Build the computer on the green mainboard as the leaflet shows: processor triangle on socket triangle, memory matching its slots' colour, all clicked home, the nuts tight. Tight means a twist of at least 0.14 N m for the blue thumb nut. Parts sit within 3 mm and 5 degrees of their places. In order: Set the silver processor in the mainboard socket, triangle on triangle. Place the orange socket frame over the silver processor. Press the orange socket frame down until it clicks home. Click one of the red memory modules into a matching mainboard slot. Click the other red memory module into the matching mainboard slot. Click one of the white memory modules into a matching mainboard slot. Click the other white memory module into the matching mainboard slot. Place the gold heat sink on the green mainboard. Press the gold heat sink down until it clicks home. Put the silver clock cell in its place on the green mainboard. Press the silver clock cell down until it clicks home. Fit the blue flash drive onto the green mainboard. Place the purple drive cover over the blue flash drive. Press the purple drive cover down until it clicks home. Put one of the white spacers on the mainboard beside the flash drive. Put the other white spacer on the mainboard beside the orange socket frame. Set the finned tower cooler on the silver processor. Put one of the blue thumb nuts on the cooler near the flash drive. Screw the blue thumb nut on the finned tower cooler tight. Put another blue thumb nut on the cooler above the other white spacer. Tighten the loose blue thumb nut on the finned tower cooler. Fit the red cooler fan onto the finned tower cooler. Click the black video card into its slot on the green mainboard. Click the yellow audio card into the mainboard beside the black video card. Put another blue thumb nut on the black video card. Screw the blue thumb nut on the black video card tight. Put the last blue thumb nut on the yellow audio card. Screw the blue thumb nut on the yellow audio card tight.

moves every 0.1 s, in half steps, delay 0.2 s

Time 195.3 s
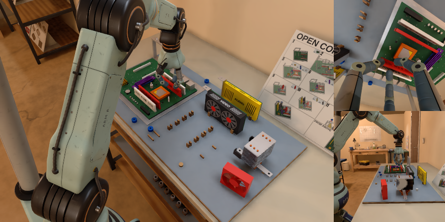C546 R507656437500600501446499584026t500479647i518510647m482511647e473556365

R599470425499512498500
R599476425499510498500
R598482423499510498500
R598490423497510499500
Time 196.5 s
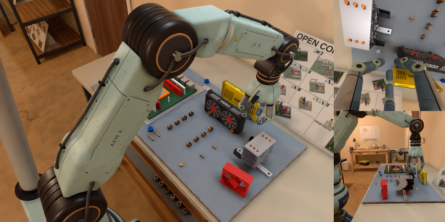C546 R567657390499600500466500594026t500479647i518510647m482511647e498563351

R508544494
R500522500
R498508501
hold
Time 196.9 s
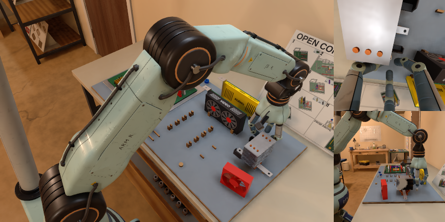C546 R571669386500600500468500595026t500479647i518510647m482511647e502567352

hold
hold
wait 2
R497510499
R495522498500502500500
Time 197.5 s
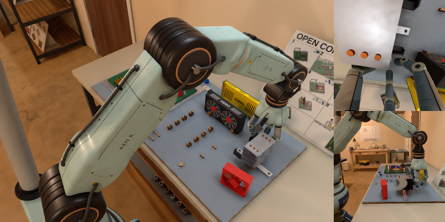C546 R571670387500600500468500595026t500479647i518510647m482511647e502567352

R496528497
R499526498
R500520500
R500514500
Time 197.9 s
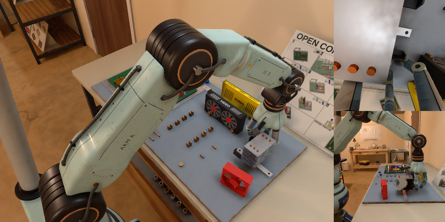C546 R571675386500600500468500595026t500479647i518510647m482511647e503568353

hold
hold
R500500500
hold
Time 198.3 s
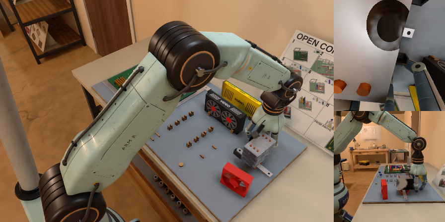C546 R571677386500600500468500595026t500479647i518510647m482511647e504569353

Rt500505500i495497500m505497500
hold
Rt500505500i495497500m505497500
Rt500505500i494497499m505497499
Rt500505500i495497499m505497499
Rt500505500i495497500m505497500
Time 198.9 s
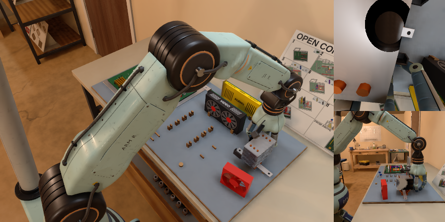C546 R571677386500600500468500595013t500485647i512507647m487508647e504569353

Rt500501500i499500500m502499500
Rt500503498i495497497m504498497
Rt500506496i491495494m508495494
Rt500507496
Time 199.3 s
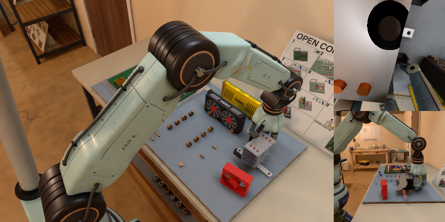C546 R571676386500600500468500595009t500487647i511506647m489507647e504569353

Rm507496496
Ri493495496
hold
hold
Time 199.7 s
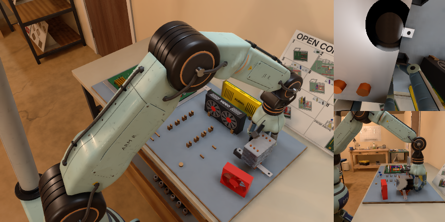C546 R571677386500600500468500595007t500488646i509506646m490506646e504569353

R500478500
R500456500
R497442499
R495432503
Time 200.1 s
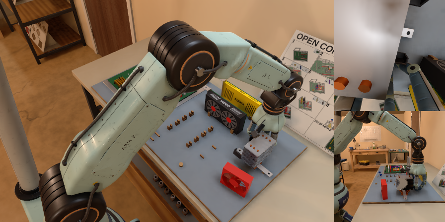C546 R571672386500600500468500595007t500488646i509505646m490506646e502567353

R480430514501498502500
R459434530501494502500
R435444544500490500500
R417454558500488500500
